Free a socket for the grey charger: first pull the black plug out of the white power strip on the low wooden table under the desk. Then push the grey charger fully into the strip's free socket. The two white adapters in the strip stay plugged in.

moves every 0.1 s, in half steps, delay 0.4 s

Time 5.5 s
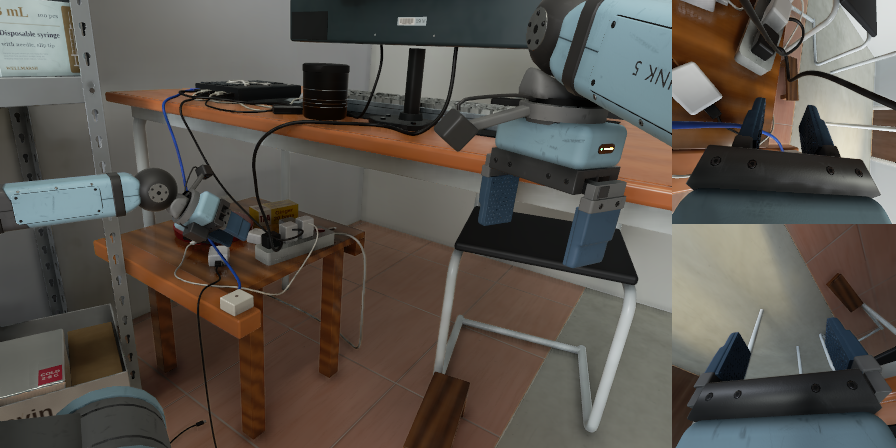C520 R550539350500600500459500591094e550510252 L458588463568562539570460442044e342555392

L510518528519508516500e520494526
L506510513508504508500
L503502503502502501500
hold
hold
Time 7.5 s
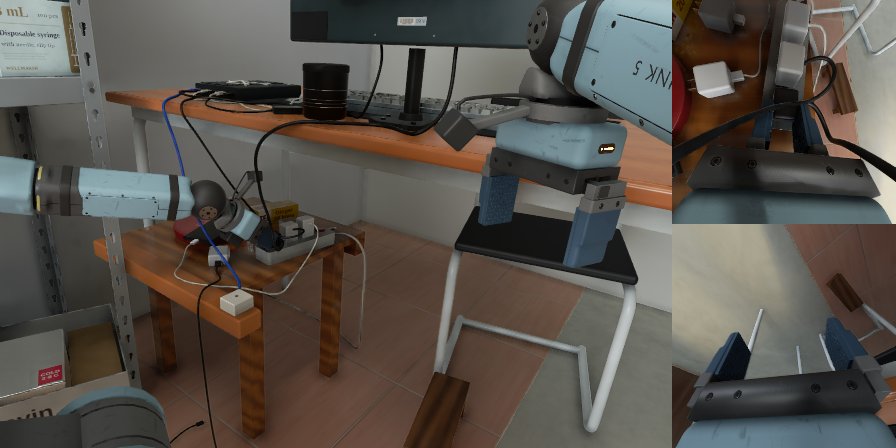C520 R550539350500600500459500591094e550510252 L469597482556564552567500426026e355547415

Le523550448
Le527550447
Le532548445
Le530540452
hold
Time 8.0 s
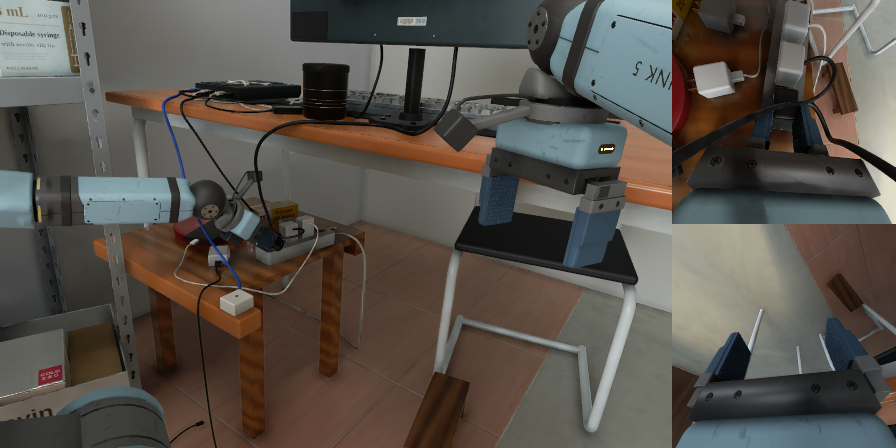C520 R550539350500600500459500591094e550510252 L469597482557564552567500426026e358555407

hold
L498502499507500490500e491502490
L497500497514500484500e478498489
L500498500501500498500e480478526
L505498505486500516500e489456565
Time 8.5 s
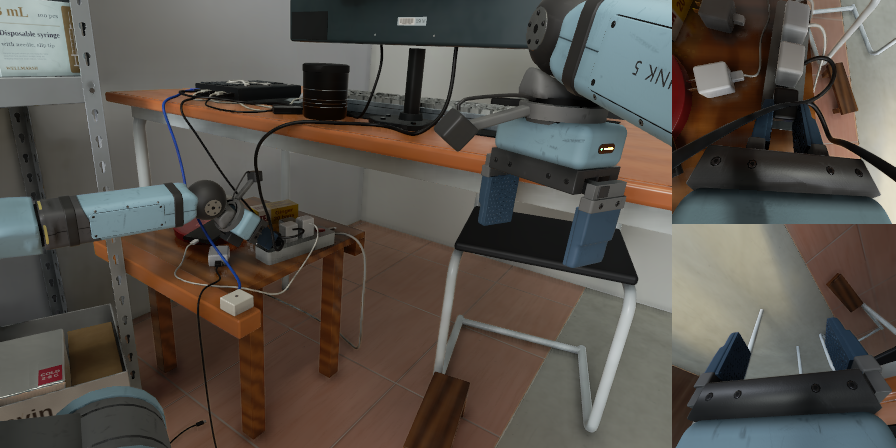C520 R550539350500600500459500591094e550510252 L469597482557564552567500426026e363563398

L507496504480500524500e496442584
L505496503481500522500e499440579
L498502501497500505500e486458546
L493508498515500486500e471484502
L492504494525500472500e473514464
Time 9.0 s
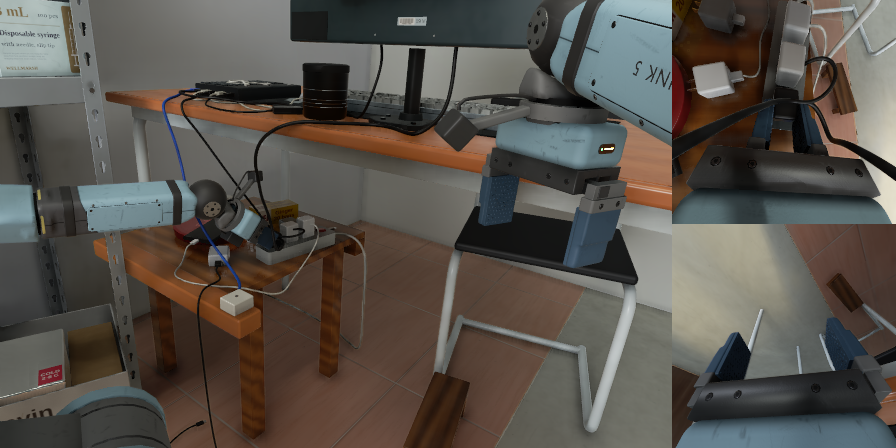C520 R550538350500600500459500591094e550510252 L470596482554568550568500426026e359555408

L494498493525500472500
L499496498505500495500
L507494504481500520500
L510492507471502531500
L505494505473500528500e522444571
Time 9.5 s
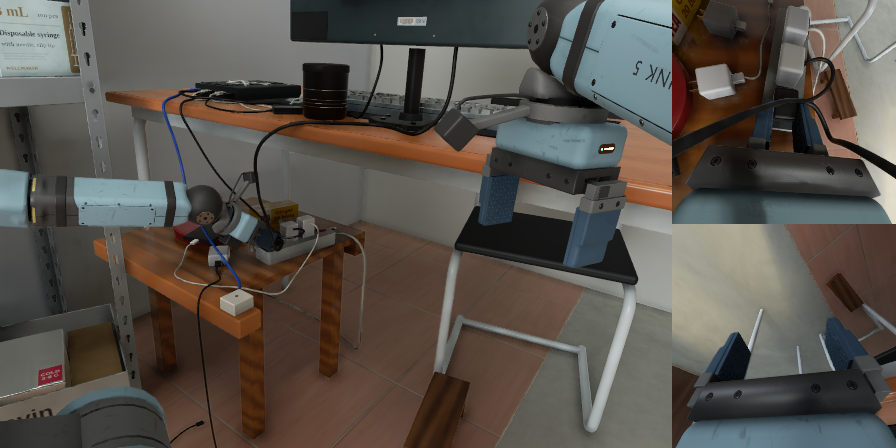C520 R550539350500600500459500591094e550510252 L469597482562554557568500426026e354553407

L498498501495500505500
L493508496518500483500
L492506494528500467500e481568416
L494496493528500467500e489570410
L498494499507498494500e497512482
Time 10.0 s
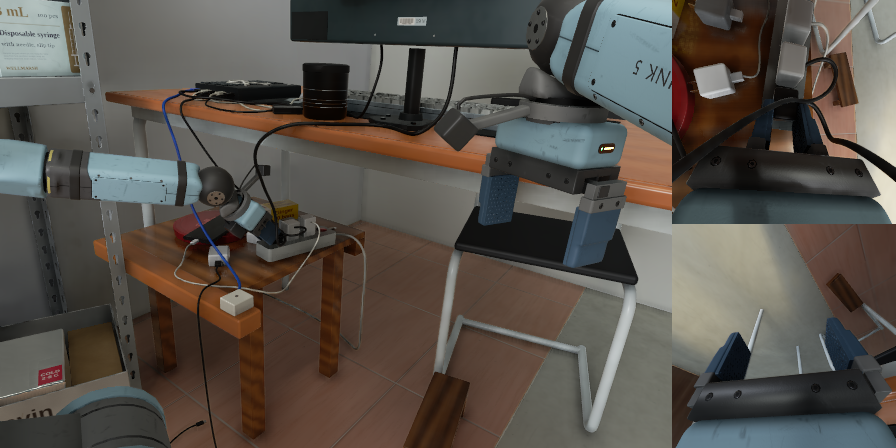C520 R550539350500600500458500591094e550510252 L470595483552571547567500426026e356542421

L505492505481498522500
L510490507470500533500
L505496505471502531500e523440575
L498500501495500505500
L500500500500500500500
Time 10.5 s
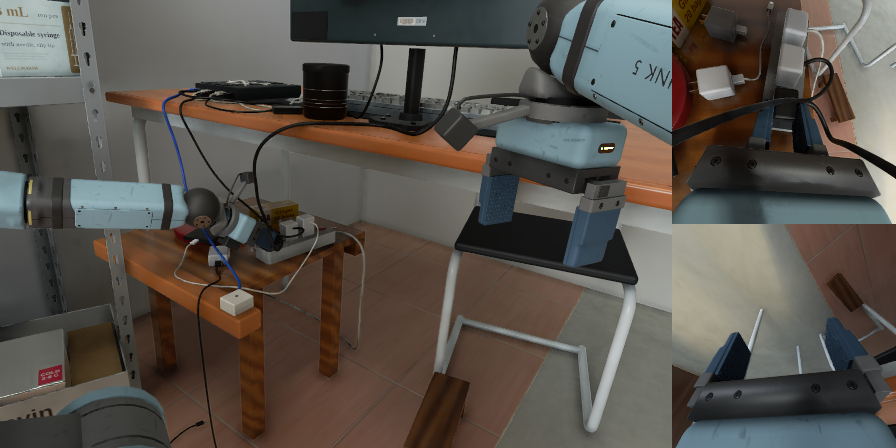C520 R550538350500600500459500591094e550510252 L469596482557562553568500426026e354547415

hold
hold
L500500500
hold
hold
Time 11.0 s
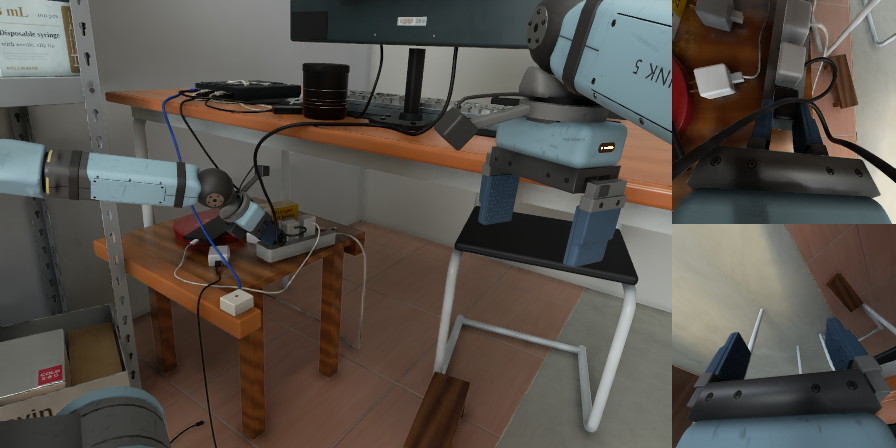C520 R550539350500600500459500591094e550510252 L470595483552571547568500426026e356541422

L498502499501500498500
L495506497507500494500
L495506497508500492500
L495504497508500492510
L498502499505500495509
hold
L500500500
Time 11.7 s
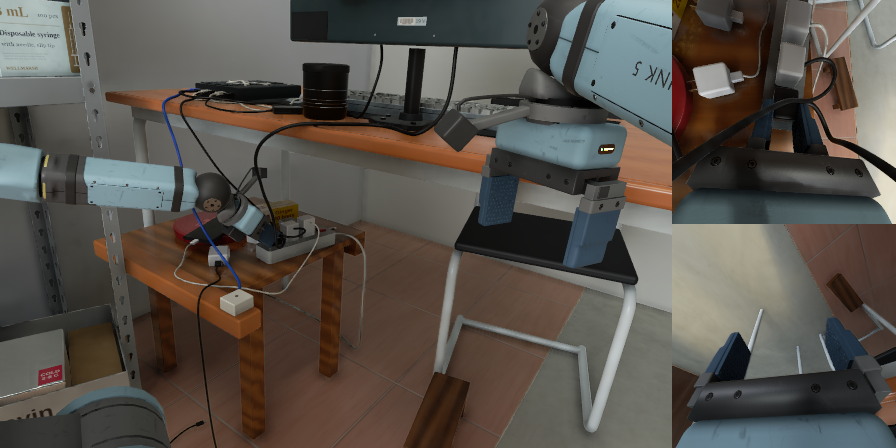C520 R550539350500600500459500591094e550510252 L470596482555567550567500426026e355544419

L500500500502500499500
L502500499510500491500
L502500501516500481500
L500502500519500478500
L498502501519500480500
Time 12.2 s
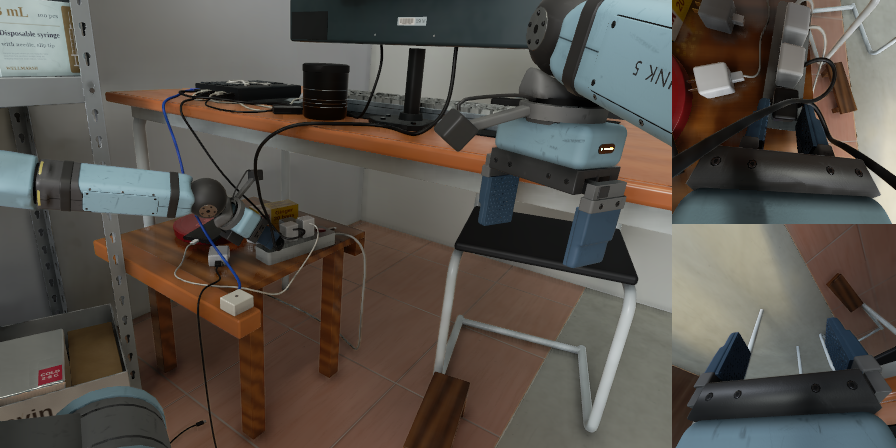C520 R550539350500600500459500591094e550510252 L469596482556565551567500426035e355545417

L500502500511500489500
hold
hold
L500500500500500500465
hold
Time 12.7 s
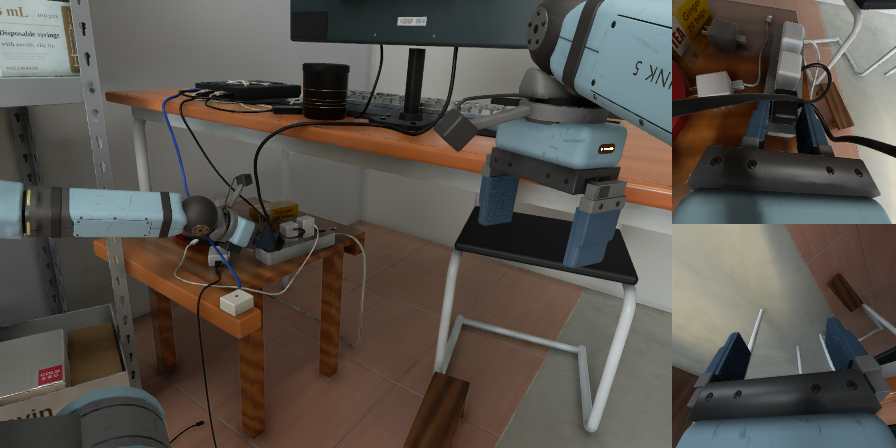C520 R550539350500600500459500591094e550510252 L469597482566547559567500426035e355555405

hold
hold
hold
hold
hold
hold
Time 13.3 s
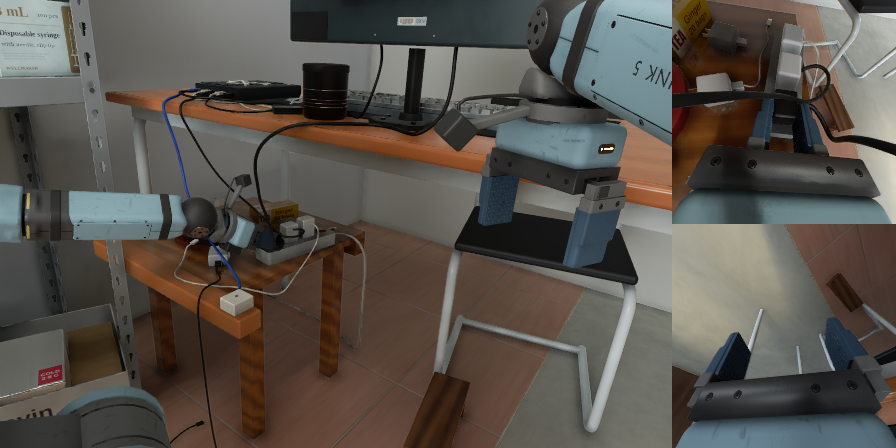C520 R550539350500600500459500591094e550510252 L469597482566546560567500426026e355555405

R500504500
R500512500e500512500 L500498500e499514496
R500520500e500522500 Le496520499
R500526500e500526500 Le491518507
R500526500e500526500 L500500500e490516509
R500522500e500522500 Le492514508
R500512500e500514500
hold
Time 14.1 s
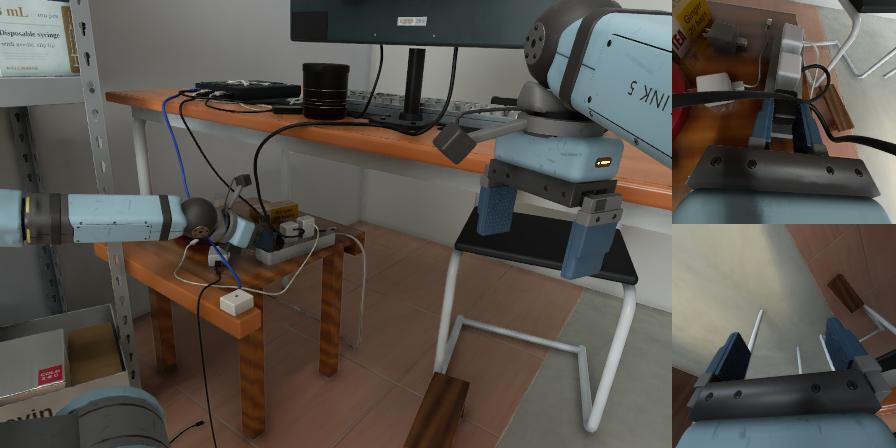C520 R550543350500600500459500591094e550514252 L470597482566546560567500426026e354559405

hold
L500500500495500505500
L502498501489500511500
L503498503486500516500
L503498503487500514500
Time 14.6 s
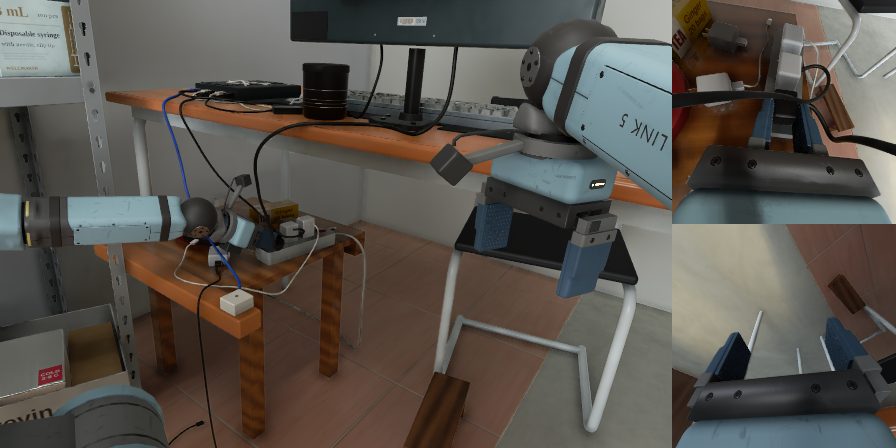C520 R550546350500600500459500591094e550517252 L469597482566546559567500426026e353561406

L500504500500498500500
L496506495514498484500
L494502493522498475500
L493496496522500475500
L498496501505500496500
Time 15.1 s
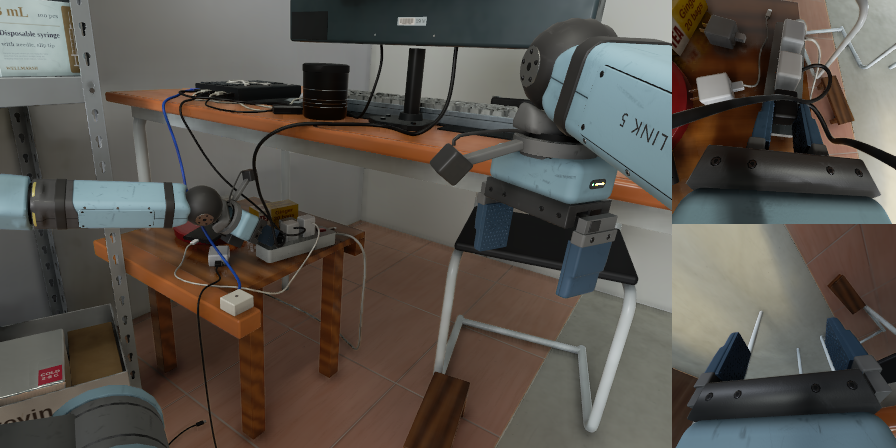C520 R550546350500600500459500591094e550517252 L470596483563553557567500426026e353556412

L505494505484500519500
L508492506473500528500e494424597
L505498505475500528500e501430587
L500500500495500505500
L495506495516500483500
